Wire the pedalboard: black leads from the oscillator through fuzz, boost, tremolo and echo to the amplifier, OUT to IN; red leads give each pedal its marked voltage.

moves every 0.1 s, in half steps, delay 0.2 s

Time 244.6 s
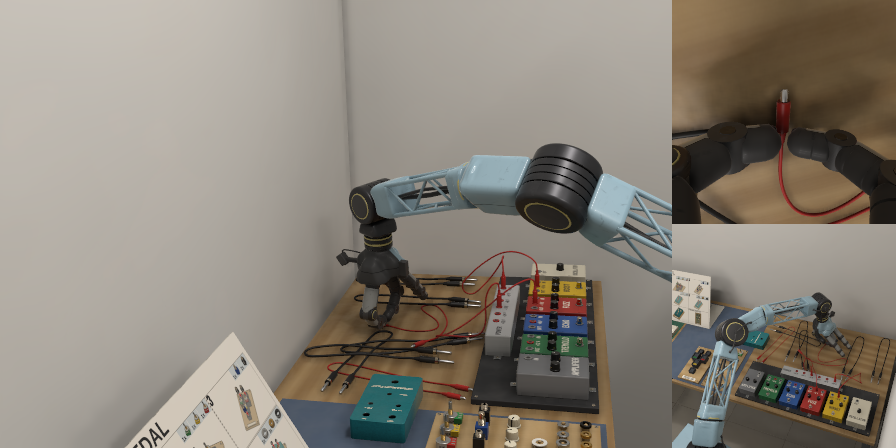C515 R519677679505600507555491583004t500486658i530625657m500513660r470625657e587584586

R502512499
R500512500
R500500500
hold
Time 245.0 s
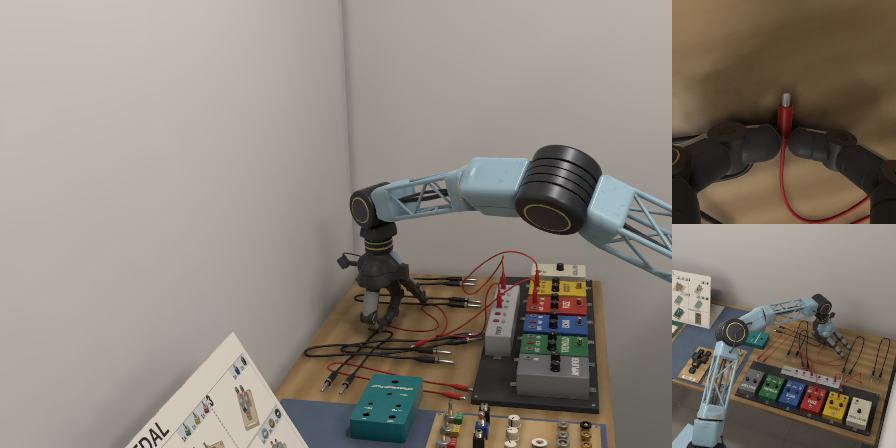C515 R519679679504600507555492583004t500486657i530625657m500513660r470625657e586584586

Rm500499500
R500500500
hold
Rt500499501
hold
R503496501
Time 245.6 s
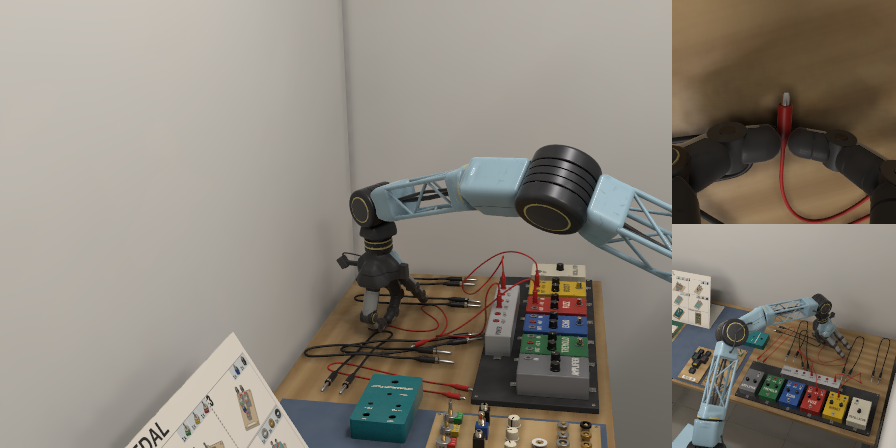C515 R519679679504600507555492583004t500485658i530625657m500513660r470625657e587584586

Rt500501500i500499500m500497499r500498501
Rt500503498i500496503m500495497r500494505
Rt500504498i500492506m500494497r500493506
Rt500501499i500502499m500499499r500502499
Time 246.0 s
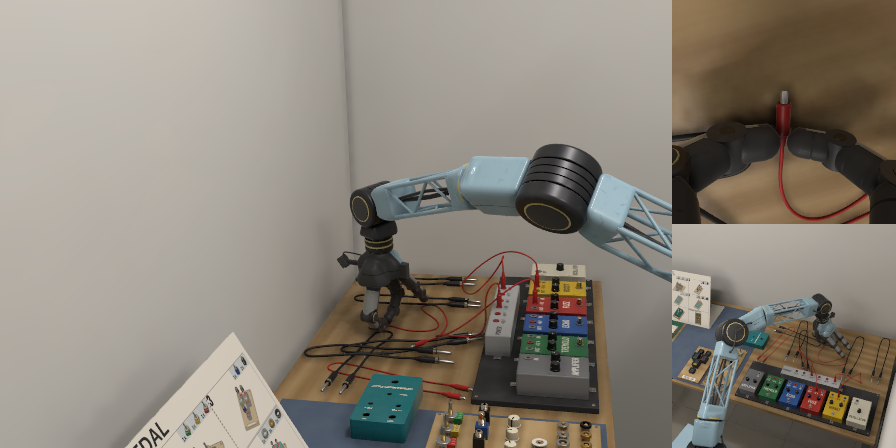C515 R519678679505600507555491583004t500485658i530624658m500512660r470624657e587584586

Rt500503498i500499501m500496498r500500501
Rt500504498i500492506m500495498r500493505
R500496500i500490508r500492506
R500488500i500494505r500491507
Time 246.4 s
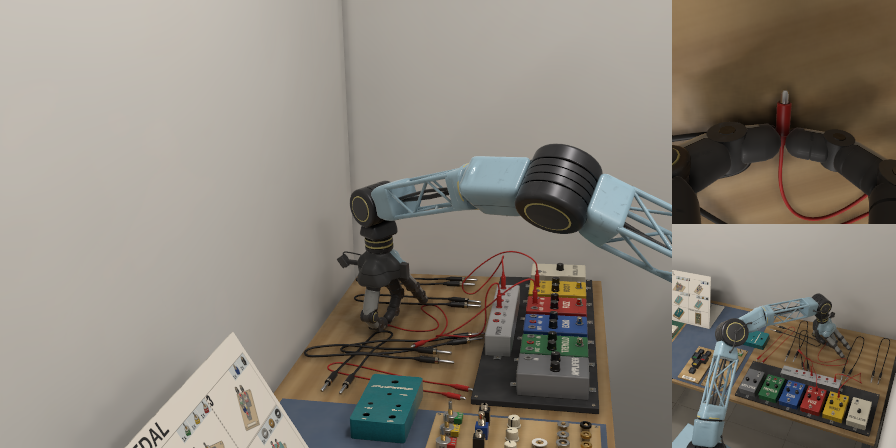C515 R519678679505600507555491583003t500485658i530623659m500511659r470623659e587584586

R500478500i500499501m500494497r500497502
R500468500i500499500r500499501
R500472500
R500486500
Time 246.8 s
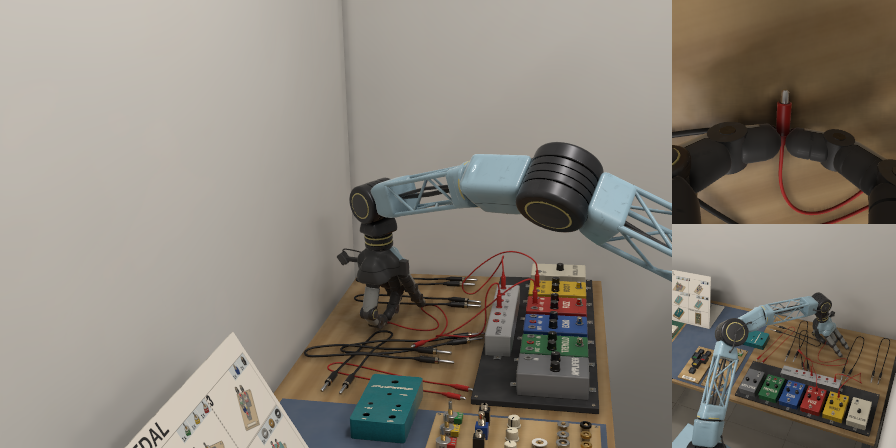C515 R519676679505600507555491583003t500485658i530610669m500511660r470609670e587583586

R500498500
hold
Ri500505497r500499500
hold
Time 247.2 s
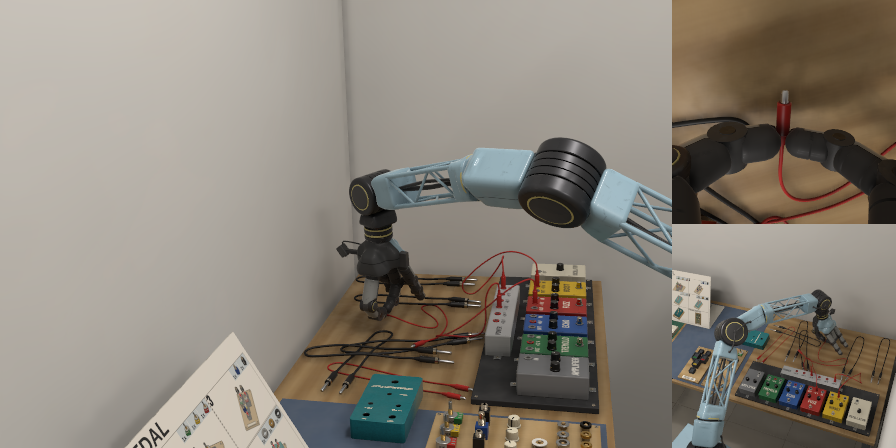C515 R519672679505600507555491583003t500485658i530603673m500511660r470609670e588582586

Re511484515
Rr500495503e522472526
Rr500493504e523472529
R500498500e523474529
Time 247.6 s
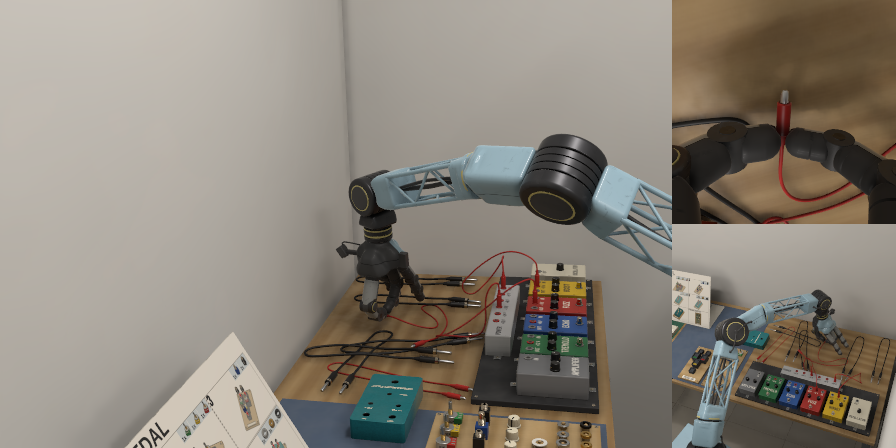C515 R519672679505600507555491583003t500485658i530607671m500511660r470607670e589580587

Re521476530
Rr500497501e521478530
R500500500e521480530
Rr500497501e521482530
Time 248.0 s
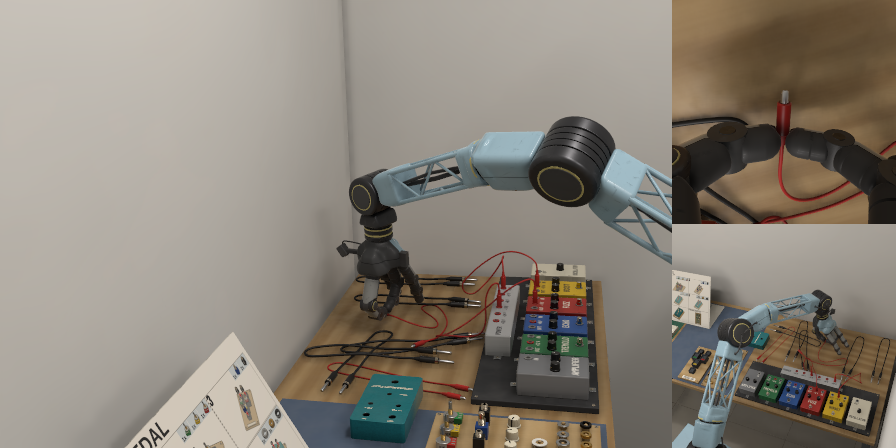C515 R519672679505600507555491583003t500485658i530608670m500511660r470601674e594575594

Rr500496502e521484530
R500500500e521484530
Re520486533
Re520488533
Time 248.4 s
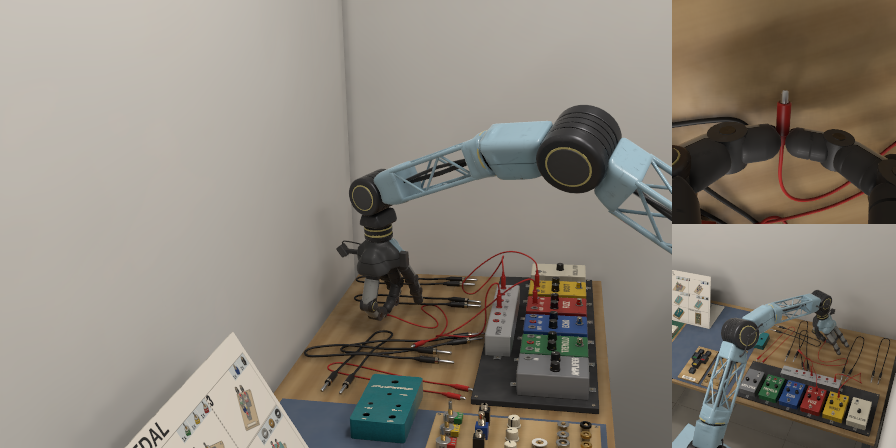C515 R519672679505600508555491583003t500485658i530608670m500511660r470597676e599571600

hold
hold
hold
hold
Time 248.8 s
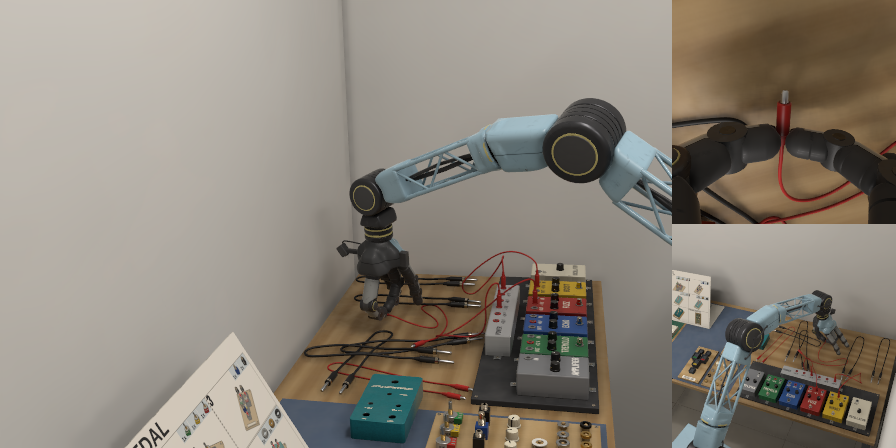C515 R519672679505600508555491583003t500485658i530608670m500511660r470595676e602568606

Re495502493
Re489506483
Re484510476
Re483510475
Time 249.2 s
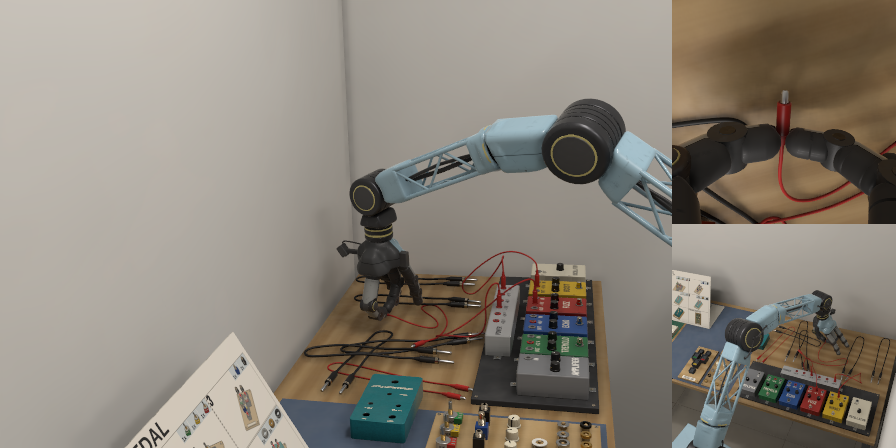C515 R519672679505600508555491583003t500485658i530608670m500511660r470595677e602569605

Re484510476
R500498500e484512476
R503482497e493502479
R508458492
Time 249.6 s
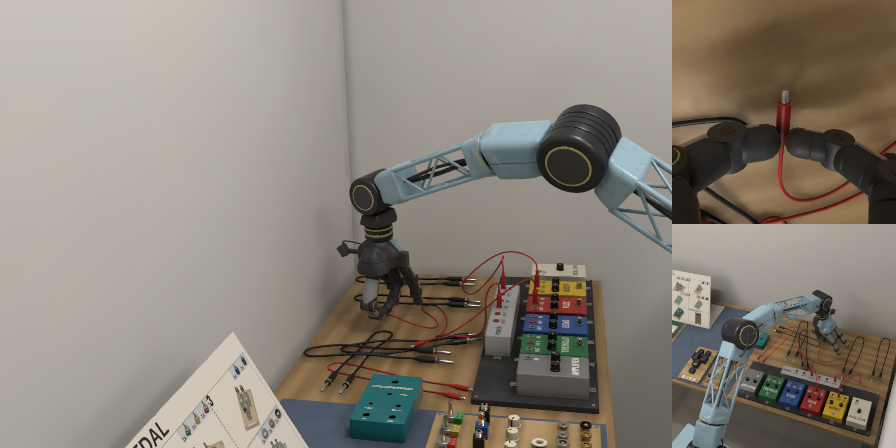C515 R519672679505600507555491583003t500485658i530608670m500511660r470595677e599571600

R514426488500498500500
R517408484499494498500
R521416478498474494500
R526444474496446491500
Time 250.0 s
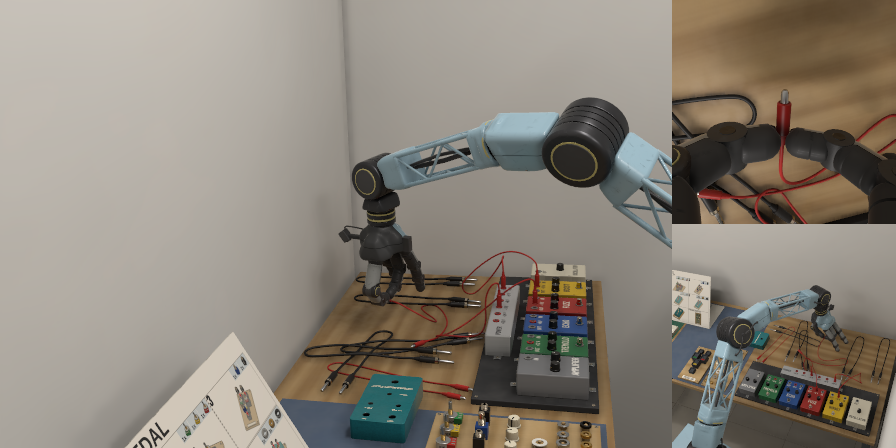C515 R521661677504600507554491584003t500485658i530608670m500511660r470595677e600567596

R528470473497430488500
R526486474497426488500
R522494476499426487500
R523500477501426487500
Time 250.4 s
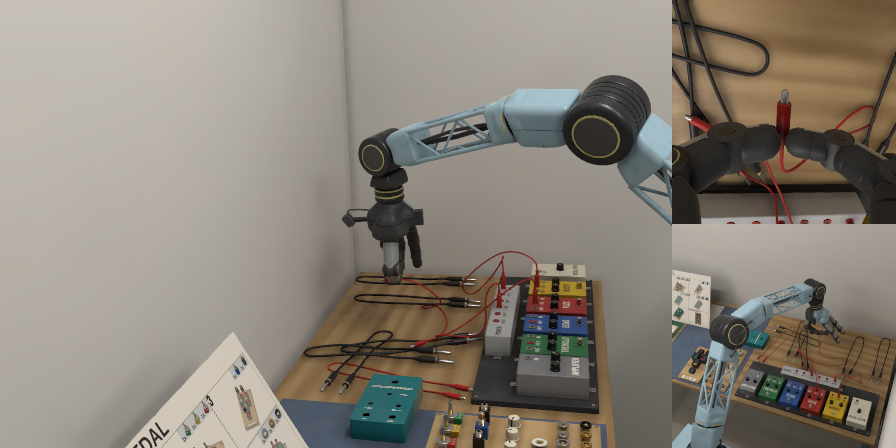C515 R527650671507599508515491599003t500485658i530608670m500511660r470595677e608558594

R523500473502426488500
R523500473504426488500
R524498475506426489500
R522500476507426491500
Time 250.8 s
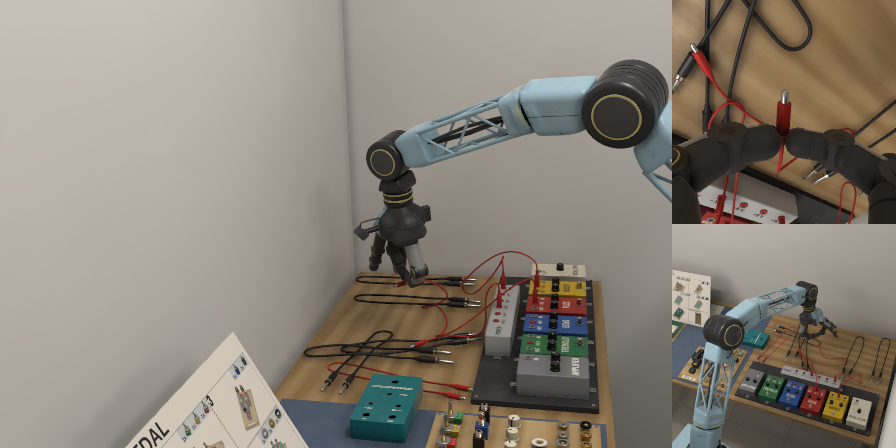C515 R532650666509599514458491590003t500485658i530608670m500511660r470595677e614551592

R524498475508426492500
R523498473510424492500
R525498472510424494500
R526500474511426495500
